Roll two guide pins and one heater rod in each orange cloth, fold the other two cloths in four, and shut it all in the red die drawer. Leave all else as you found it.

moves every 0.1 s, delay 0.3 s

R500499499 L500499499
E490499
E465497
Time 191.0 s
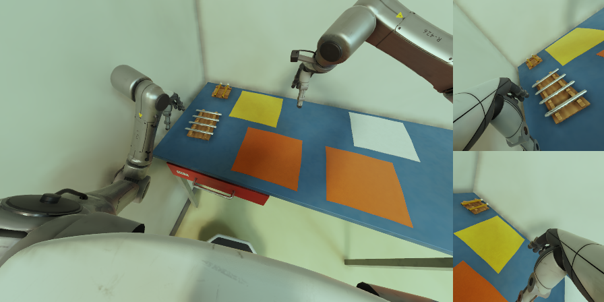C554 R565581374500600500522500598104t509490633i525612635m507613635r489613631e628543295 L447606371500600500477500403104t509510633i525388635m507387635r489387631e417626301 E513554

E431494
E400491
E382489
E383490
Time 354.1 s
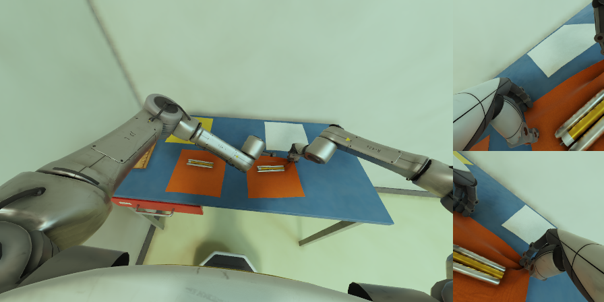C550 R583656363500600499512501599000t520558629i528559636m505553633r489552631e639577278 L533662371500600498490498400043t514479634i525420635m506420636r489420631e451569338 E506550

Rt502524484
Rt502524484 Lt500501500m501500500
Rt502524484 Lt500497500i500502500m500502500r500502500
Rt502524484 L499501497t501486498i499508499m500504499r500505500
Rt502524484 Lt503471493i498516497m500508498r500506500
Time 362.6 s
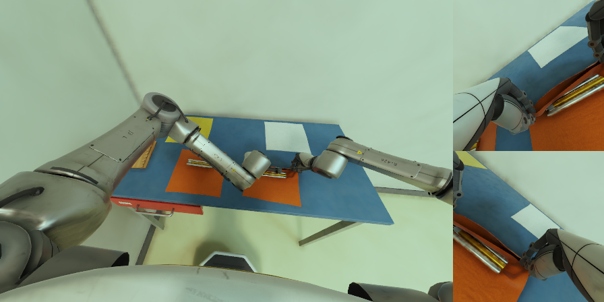C550 R584657348499600500505500600000t520559629i529559636m505552633r489552631e645575268 L531657348500600498496498400000t518453632i525439635m507440634r489443631e450568338 E506550

R499501494t502523485 L499501494t501488495e502499500
Rt502523485 L499500497t501488495
Rt502523485 Lt501488495
Rt502523485 Lt501488495
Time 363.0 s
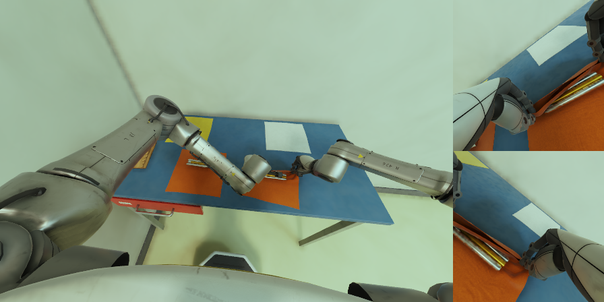C550 R584658345499600500505500600000t520559629i529559636m505552633r489552631e646575267 L531658345500600498496498400000t518453632i525439635m507440634r489443631e451570338 E506550

Rt502523485 Lt501488495
Rt502523485 Lt501488495
Rt502523485 Lt501488495
R499498500t502523485 L499498500t501488495
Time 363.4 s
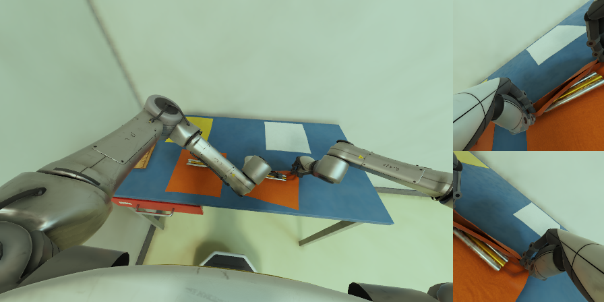C550 R584658345499600500505500600000t520559629i529559636m505552633r489552631e646575266 L531658344500600498496498400000t518453632i525439635m507440634r489443631e451570338 E506550

R499497501t502523485 L499495501t501488495
R499495503t502523485 L499494503t501488495
R499494503500501499500t502523485 L499493503500501499500t501488495
R499494502t502523485 L499493503t501488495
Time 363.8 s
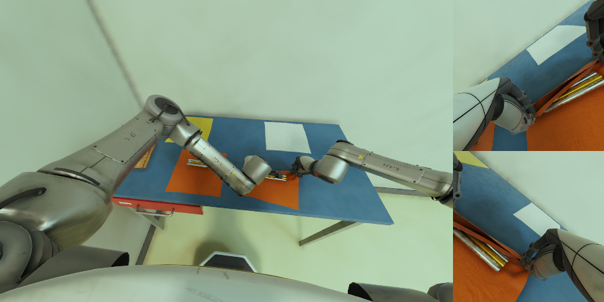C550 R584658345499600500505500600000t520559629i529559636m505552633r489552631e646575266 L531658344500600498496498400000t518453632i525439635m507440634r489443631e451569338 E506550

R498494502t502523485 L499493503500501500500t501488495
R499494502500501500500t502523485 L499494503t501488496
R499494502t502523485 L499494503501501500500t501488496
R499494502t502523485 L499494504t501488495
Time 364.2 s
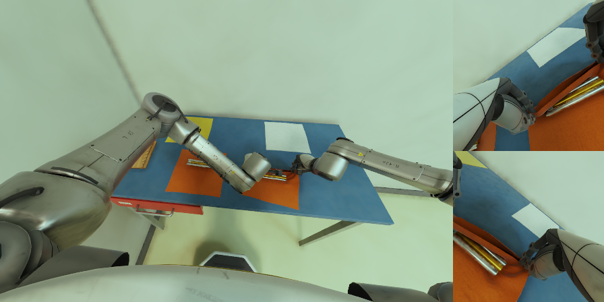C550 R584656346500600500506500600000t520559629i529559636m505552633r489552631e646574267 L531656346501600498495498400000t518453632i525439635m507441634r489443631e450568338 E506550

R499493502500501500500t502523485 L498494504500501500500t501489495
R499493502t502523485 L498494504t501489495
R499493502500501500500t502523485 L499494504500501500500t501489495
R499493501t502523485 L499494504t501488495
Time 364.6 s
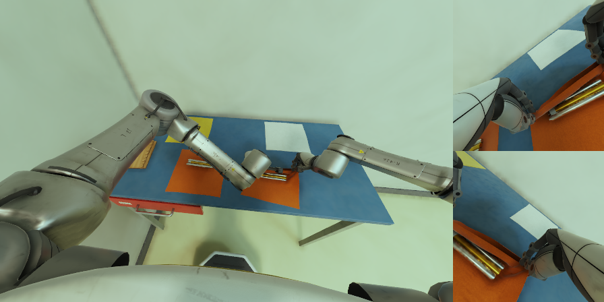C550 R584654348500600500506500600000t520559629i529559636m505552633r489552631e646574268 L531654348500600498493498400000t518453633i525439635m507440634r489443631e450566338 E506550

R499493501500501500500t502523485 L499494504500501500500t501488495
R499493501500502500500t502523485 L499494504t501488495e499494501
R499493500t502523485 L498494504500501500500t501488495e500494501
R499493500t502523485 L498494504t501488495e499494501
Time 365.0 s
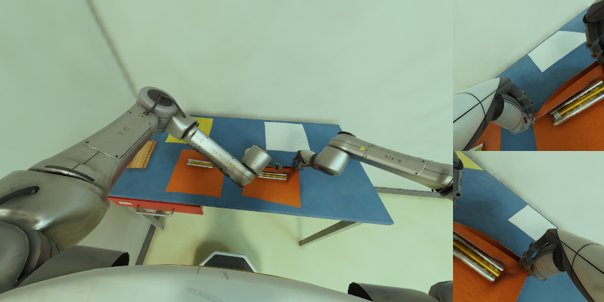C550 R584652349500600500508500600000t520559629i529559636m505552633r489552631e646573269 L531652350500600498492498400000t518453632i525439635m507440634r489443631e449564339 E506550

R499493500t502523485 L499494504t501488495e499494501
R499493500t502523485 L499493504t501488495
R499493500t502523485 L499493503t501488495
R499493500t502523485 L499493503t501488495
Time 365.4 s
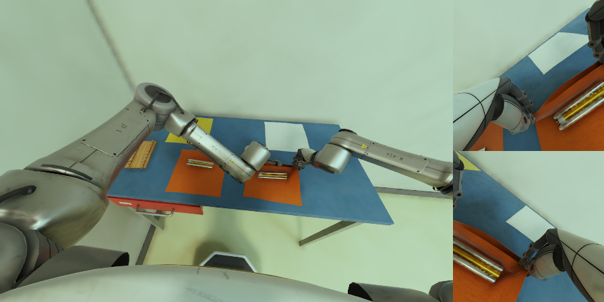C550 R584649349500600500510500600000t520559629i529559636m505552633r489552631e646572269 L531650352500600498491498400000t518453632i525439635m507440634r489443631e448561339 E506550

R499493499t502523485 L499494503t501488495
R499494499t502523485 L499495502t501488495
Rt502523485 Lt501488495
Rt502523485 Lt501488495
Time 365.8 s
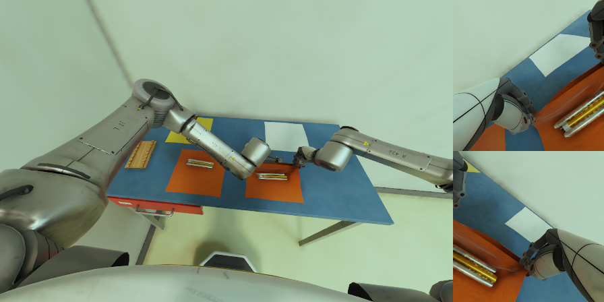C550 R584647350500600500510500600000t520559629i529559636m505552633r489552631e646570270 L531647354500600498491498400000t518453632i525439635m507440634r489443631e448559340 E506550

Rt502523485 Lt501488495
Rt502523485 Lt501488495
Rt502523485 Lt501488495
Rt502523485 Lt501488495
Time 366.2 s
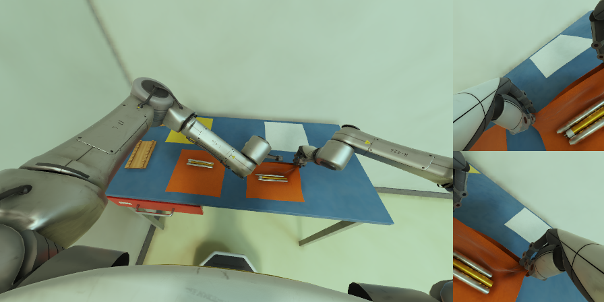C550 R584646350500600500510500600000t520559629i529559636m505552633r489552631e646570270 L531646355500600498491498400000t518453632i525439635m507440634r489443631e448558340 E506550

R499499500t502523485 L498499501t501488495
R499500504t502523485 L499500504t501488495
R500501507t502523485 L500501508t501488495
R500501509t502523485 L500502509t501488495
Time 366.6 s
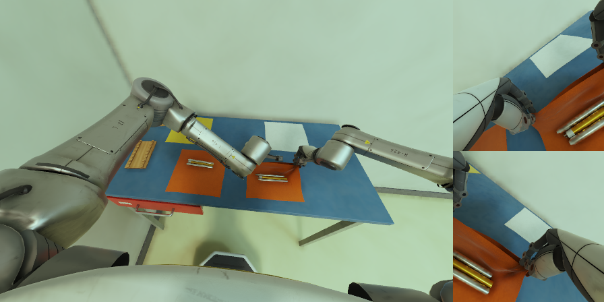C550 R584646350500600500510500600000t520559629i529559636m505552633r489552631e646570270 L531646354500600498491498400000t518453632i525439635m507440634r489443631e448558340 E506550

R500501509t502523485 L500502508t501488495
R500502508t502523485 L499502508t501488495
R500503507t502523485 L499503508t501488495
R500503508t502523485 L500503508t501488495
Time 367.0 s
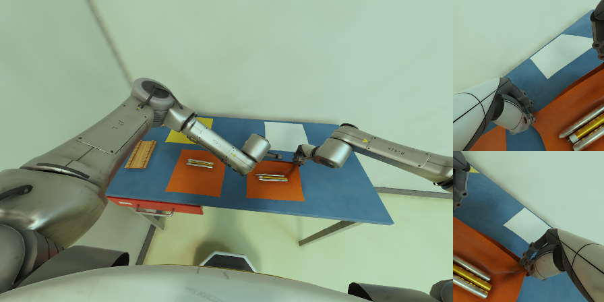C550 R584647353500600500510500600000t520559629i529559636m505552633r489552631e645570271 L532647358500600498491498400000t518453632i525439635m507440634r489443631e448559340 E506550

R500502508t502523485 L500503508t501488495
R500503508t502523485 L500503508t501488495e504499500
R500503509t502523485 L500503509t501488495e504499500
R500503509t502523485 L500503509t501488495
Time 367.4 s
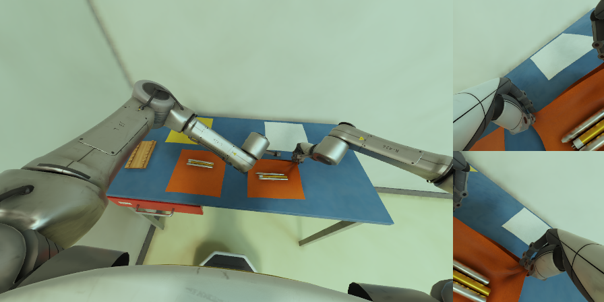C550 R585648357500600500510501600000t520559629i529559636m505552632r489552631e644572274 L532648361500600498491498400000t518453632i525439635m507440634r489443631e448560339 E506550

R500503509t502523485 L499504509t501488495
R499504508t502523485 L499505508t501488495
R499505507t502523485 L499505507t501488495
R500506505t502523485 L500505505t501488495
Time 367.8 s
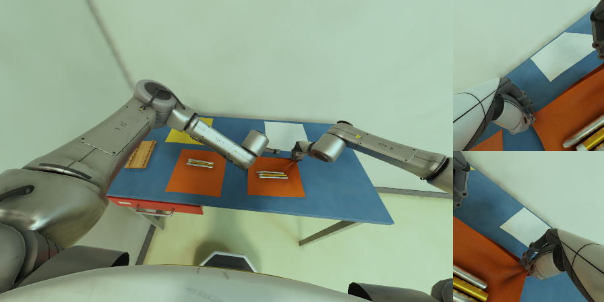C550 R585650361500600499510501600000t520559629i529559636m505552632r489552631e642573276 L532650366500600498491498400000t518453632i525439635m507440634r489443631e449560339 E506550

R500506503t502523485 L500506503t501488495
R499506501t502523485 L499507501t501488495
R499507499t502523485 L498507499t501488495
R499508499t502523485 L499508499t501488495
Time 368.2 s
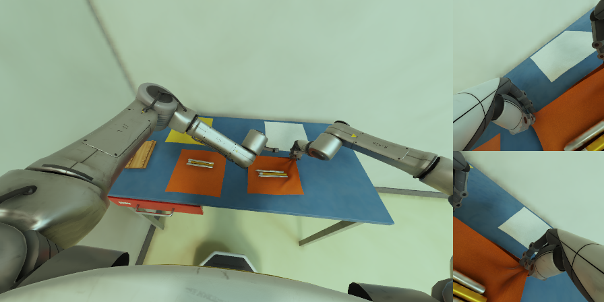C550 R585652364500600499510501600000t520559629i529559636m505552632r489552631e641575278 L533653369500600498491498400000t518453632i525439635m507440634r489443631e450562339 E506550

R499509499t502523485 L499509499t501488495
R499509499t502523485 L499509499t501488495
R499508498t502523485 L499508499t501488495
R499505498t502523485 L499505498t501488495
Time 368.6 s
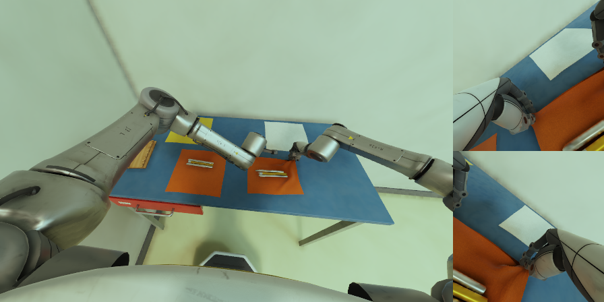C550 R585656365500600500510500600000t520559629i529559636m505551632r489552631e640577278 L533656370500600498491498400000t518453632i525439635m507440634r489443631e450565338 E506550

R499501499t502523485 Lt501488495
Rt502523485 Lt501488495
Rt502523485 Lt501488495
Rt502523485 Lt501488495
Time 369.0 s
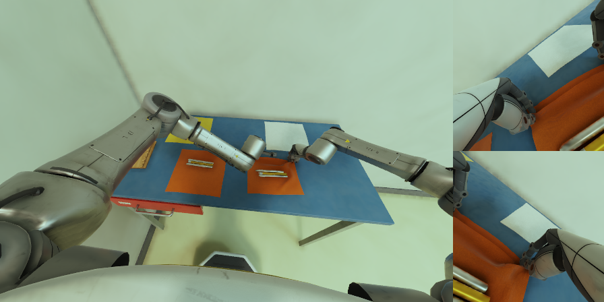C550 R585660364500600500510500600000t520559629i529559636m505551632r489552631e639579278 L533660369500600498491498400000t518453632i525439635m507440634r489443631e450568338 E506550

Rt502523485 Lt501488495
Rt502523485 L499498500t501488495
Rt502523485 Lt501488495
Rt502523485 Lt501488495
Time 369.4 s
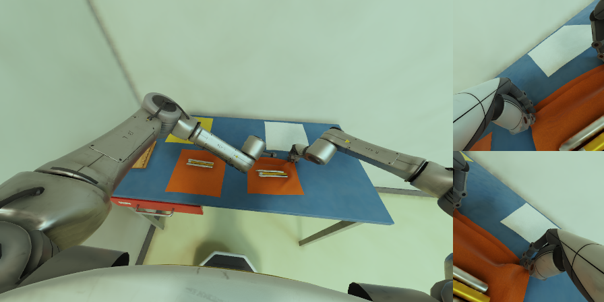C550 R585660365500600500510500600000t520559629i529559636m505551632r489552631e639579278 L533660369500600498491498400000t518453632i525439635m507440634r489443631e450568338 E506550

Rt502523485 Lt501488495
Rt502523485 Lt501488495
Rt502523485 Lt501488495
Rt501516490i493481491m500499499r500504501 Lt500494497i499505498m500499500r500497500
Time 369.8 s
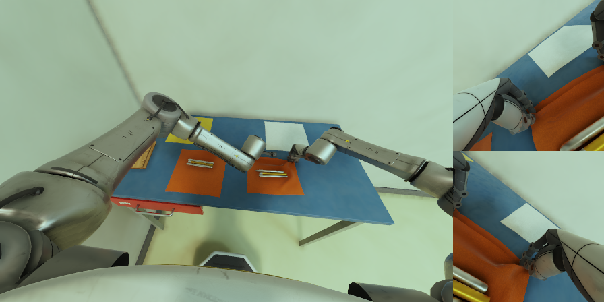C550 R585660365500600500510500600000t520559629i529559636m505551632r489552631e639579278 L533660370500600498491498400000t518453632i525439635m507440634r489443631e450568338 E506550

Rt497492500i496498497m501513502r499515502 Lt498508500i500494500m500490501r500488501
Rt494469505i496517500m501521503r500527502 Lt496522502i500484501m500482502r500481500
Rt493462506i495520501m501528504r500520500 Lt496525502i500482501m500482502r500485500
Rt492457507i498517501m501529504r500510498 Lr500488499
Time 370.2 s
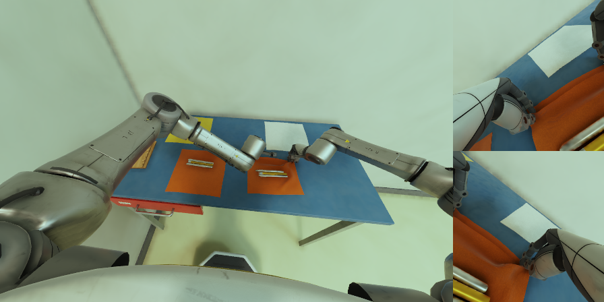C550 R585660365500600500510500600000t520559629i529559636m505551632r489553631e639579278 L533660370500600498491498400000t518453632i525439635m507440634r489443631e450568338 E506550

Rt496478502i499508500m500515501r500505499 Lr500493500
Rt499493500m500503500 Lt500502500
Rt500503500r500504500
Rm500497500
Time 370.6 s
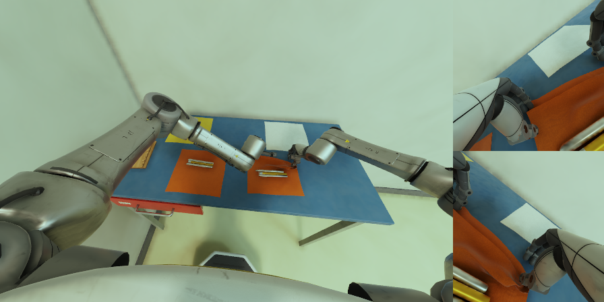C550 R585660365500600500510500600035t514526634i525577636m506577635r489576632e639579278 L533660370500600498491498400038t514476634i525422636m507422636r489424631e450568338 E506550

hold
hold
R498492499t500501500 L499492499e501493501
R498486498 L499486498e500488502
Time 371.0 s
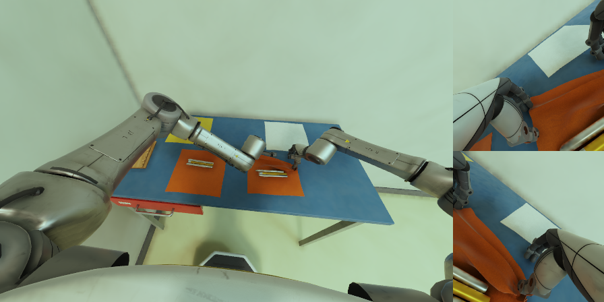C550 R585660365500600500510500600044t514520634i525579635m506581635r489580631e639579278 L533660370500600498491498400041t514478634i525420636m507420636r489420632e450568338 E506550

R499483498 L498484498
R499485495 L498485496
R500486489 L497485489
R499486481 L496487481
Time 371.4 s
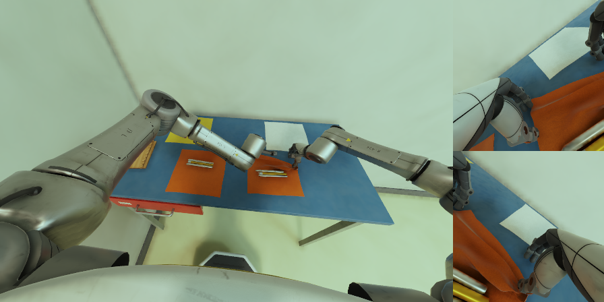C550 R585657364500600500510500600042t514521634i525579635m506580635r489581631e640577278 L533657369500600498491498400041t514478634i525420636m507420636r489420632e450564338 E506550

R500489475 L495490474e496495501
R499493471 L494493470e497496501
R499497471 L494497470e498500500
R499499472 L495499472e500504499
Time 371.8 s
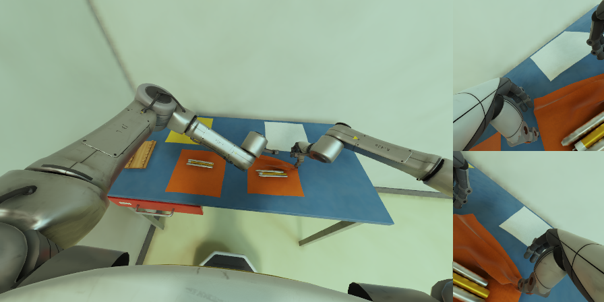C550 R586651360500600500510500600042t514522634i525579635m506580635r489581631e642573275 L532651365500600498491498400041t514478634i525420636m507420636r489420632e448562339 E506550

R498501473 L496501473e500505499
R497502473 L495502473e501506499
R496503472 L495503472e502507499
R496503472 L496504471e503507499
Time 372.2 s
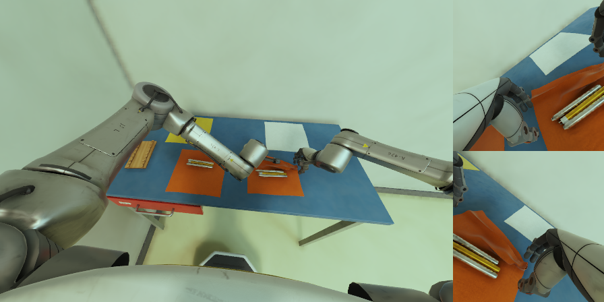C550 R586650349500600500510500600042t514522634i525579635m506580635r489581631e646571268 L530650353500600498491498400041t514478634i525420636m507420636r489420632e447562339 E506550

R496506471 L497507471e505510498
R496507474 L497508473500500500500e506512497
R497505483 L498505483
hold
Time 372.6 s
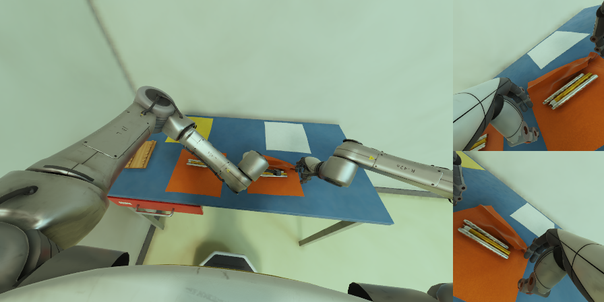C550 R585651337500600500510500600042t514522634i525579635m506580635r489581631e649570262 L528651342500600498491498400041t514478634i525420636m507420636r489420632e447564339 E506550

hold
hold
R498494510
R497489521
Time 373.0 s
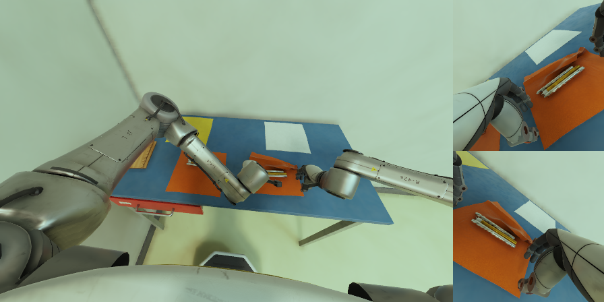C550 R584654330500600500510500600042t514522634i525579635m506580635r489581631e650571259 L528654335500600498491498400041t514478634i525420636m507420636r489420632e449568338 E506550

R496489526
R496493526
R495496527500501500500
R495498529500502500500
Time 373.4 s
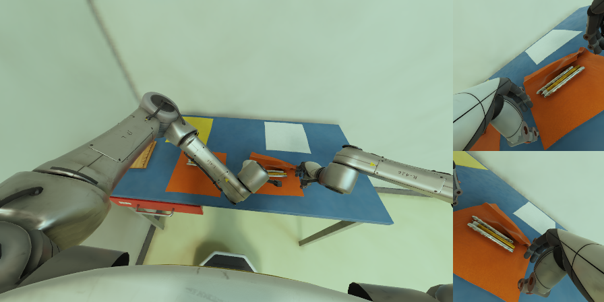C550 R584652335500600500510500600042t514522634i525579635m506580635r489581631e649571262 L528654335500600498491498400041t514478634i525420636m507420636r489420632e449568338 E506550

R494501531501503500500
R494503530500503499500
R495504523500502499500
R496506514501502500500
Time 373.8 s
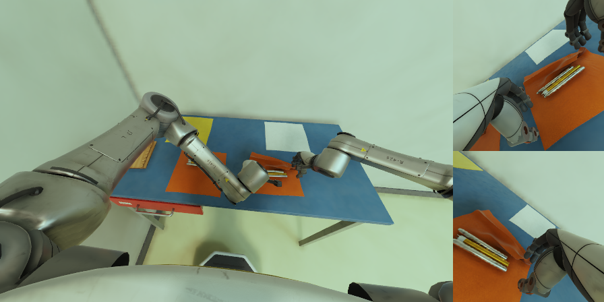C550 R582650347499600499511501599042t514522634i525579635m506580635r489581631e645573270 L528654335500600498491498400041t514478634i525420636m507420636r489420632e449568338 E506550

R498510505
R498514500 L499499498
R499515499
R499514499
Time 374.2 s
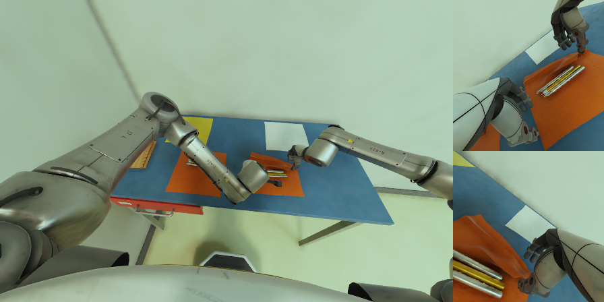C550 R580653357500600499515501599042t514522634i525579635m506580635r489581631e641576276 L528654334500600498491498400041t514478634i525420636m507420636r489420632e449568338 E506550

R499511499
R499508499
R499505499
R499503499
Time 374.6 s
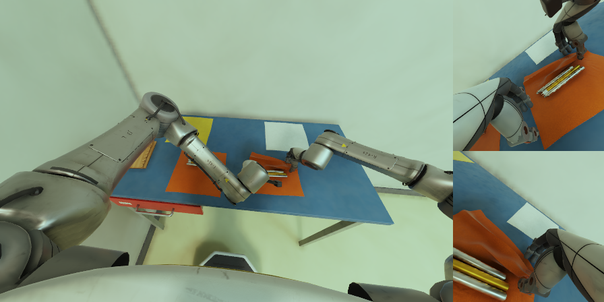C550 R580659358500600499515501599042t514522634i525579635m506580635r489581631e639580277 L528654334500600498491498400041t514478634i525420636m507420636r489420632e449568338 E506550

R499502498
Ri500501500
hold
hold
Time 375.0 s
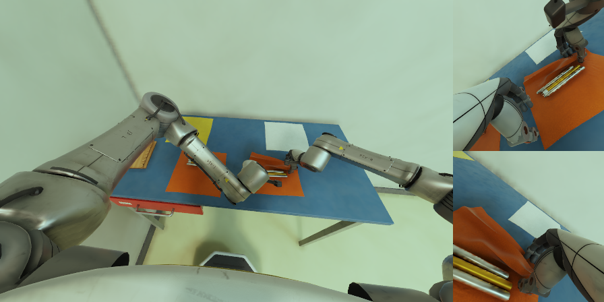C550 R580662358500600500515500599041t514522634i525579635m506579635r489581631e639582277 L528654335500600498491498400041t514478634i525420636m507420636r489420632e449568338 E506550

R499502500t500498500i500504501m500503501r500502500
R500502501
R500502501t499495499i500507500m500507500r500504500
R500502501t500498500i500504500m500504500r500501500
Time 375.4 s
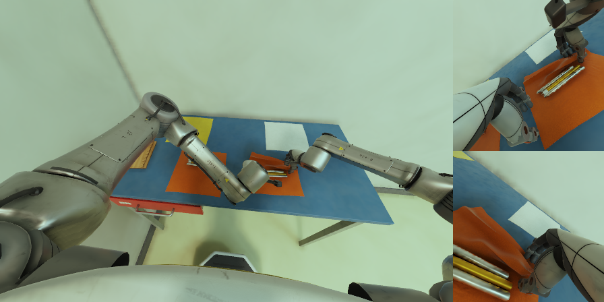C550 R580662358500600500515500599042t514522634i525579635m506579635r489581631e639582277 L528654335500600498491498400041t514478634i525420636m507420636r489420632e449568338 E506550

R500502502t499497500i500508500m500507500r500503500
Rt500499500
R499501501t499496500i500510500m501508501r500505500
R499502501t500498500i500506500m501505501r500502500
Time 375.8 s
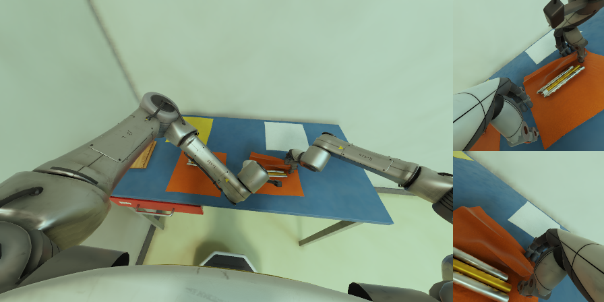C550 R581662359500600500515500599050t513518634i525583635m506584635r489584631e638582278 L528654335500600498491498400041t514478634i525420636m507420636r489420632e449568338 E506550

R500502502t499495500i500507500m501507501r500504500
R500501502t500498500
Rt499494500i500506500m500509501r500506500
R499502501t500497500i501503500r500503500
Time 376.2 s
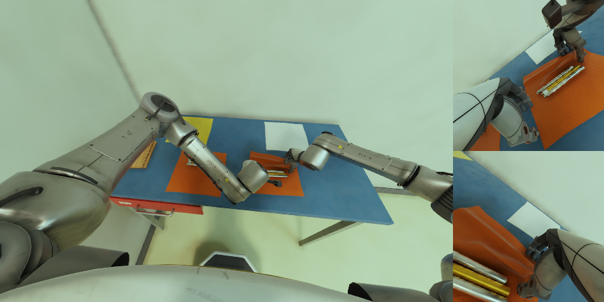C550 R581662360500600500515500599059t513515634i525591635m507589635r489587631e638582278 L528654335500600498491498400041t514478634i525420636m507420636r489420632e449568338 E506550

R499502501t499495500i501505500m499509500r500505500
R499502501i501500500
R500501502t499495500i500503500m499509500r500506500
R500501502i499501500r500503500
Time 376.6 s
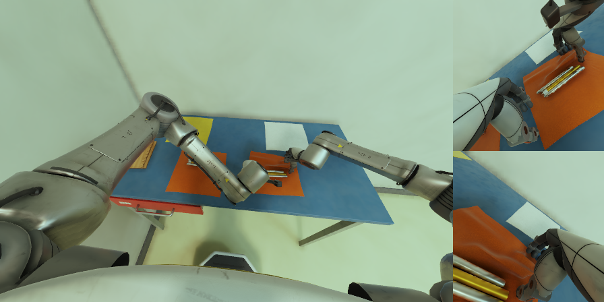C550 R581662361500600500515500599070t512510634i525596635m507595635r488592631e638582279 L528654335500600498491498400041t514478634i525420636m507420636r489420632e449568338 E506550

R500501501t499494500i499505500m500508501r500505500
R499501501t499497500i499503500m500504501
R499501501t499495500i500506500m500506501r500505500
R499501501i500503500m500504500r500504500
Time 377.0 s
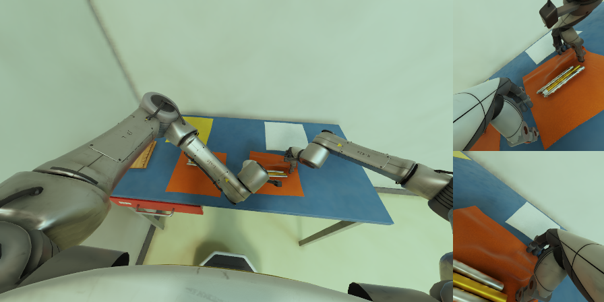C550 R581662362500600500515500599080t511505634i525599635m506603635r488597631e637582279 L528654335500600498491498400041t514478634i525420636m507420636r489420632e449568338 E506550

R500501502t499495500i500503500m500505500r500505500
R500501502m500504500r500504500
R500501501t499496500i500502500m500504500r500504500
R500501501t500497500i500503500r500503500
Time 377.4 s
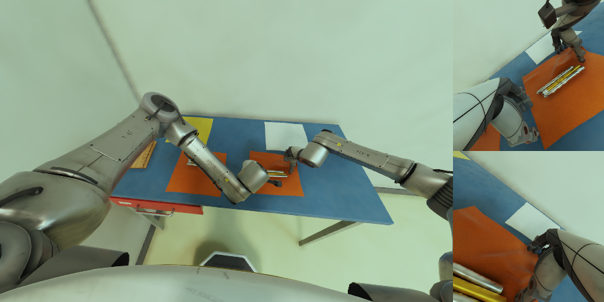C550 R581662363500600500515500599091t510500634i525605635m506608635r488603631e637582280 L528654335500600498491498400041t514478634i525420636m507420636r489420632e449568338 E506550

R500501502t499496500i500505500m501504501r500504500
R500501502i500505500
R499501501t500497500i500505499m500504501r500504500
R499501501i500504499m500502501
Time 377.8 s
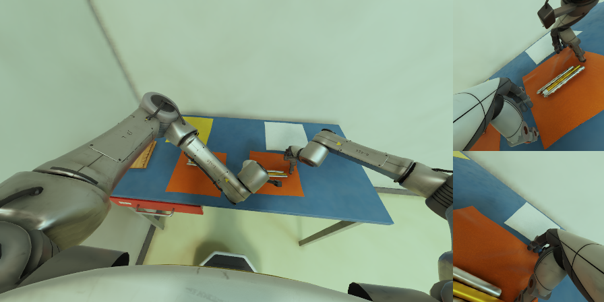C550 R581662365500600500515500599099t509495634i525607635m506612635r488608631e637582280 L528654335500600498491498400041t514478634i525420636m507420636r489420632e449568338 E506550

Ri500501500m500501501
Rt500499500i500499500m500499500
Rm500498500
Rm499498500
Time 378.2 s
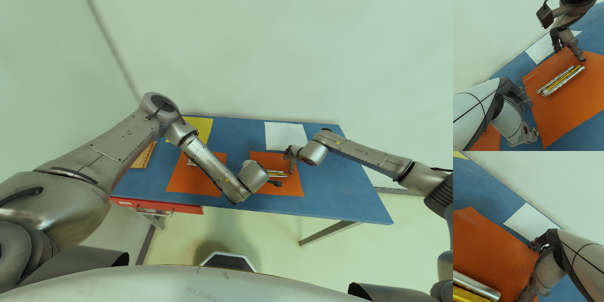C550 R581662366500600501515499599104t509492634i525613635m507616635r488612632e636582281 L528654335500600498491498400041t514478634i525420636m507420636r489420632e449568338 E506550

Rm499497500
R499500498t500499500i501504499r500501500
R499493498i501505498
R499486499i501505498
R499482499500500500500i500503499
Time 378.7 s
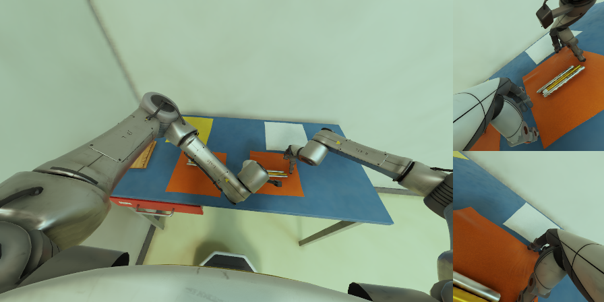C550 R581662366500600501515499599104t509491633i524609636m507614635r488612632e636582281 L528654335500600498491498400041t514478634i525420636m507420636r489420632e449568338 E506550

R499483498t500502500i500501499m500498500r500499500
R499485497t501506501i500497500m500494500r500495500
R499487494500499500500t501509500i500493500m500491500r500492500
R500489488500498500500t502510500i500493499m500490500r500490500
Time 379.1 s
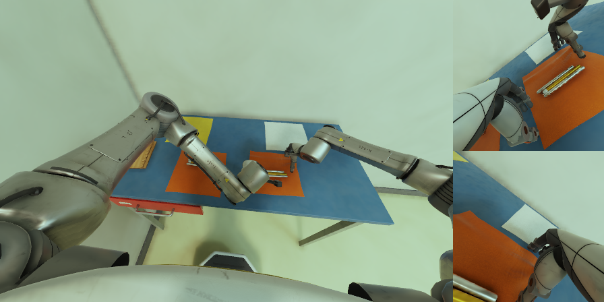C550 R581658365500600500515500599104t509490633i525610636m506612635r488613632e637579280 L528654334500600498491498400041t514478634i525420636m507420636r489420632e449568338 E506550

R501490482500497500500t502510500m500489500r500489500
R501492477t502510500i500495499m500489500r500489500
R501493475500498500500t502511500i500493500m500489500r500489500
R501496476t502511500i500490500m500489500r500489500
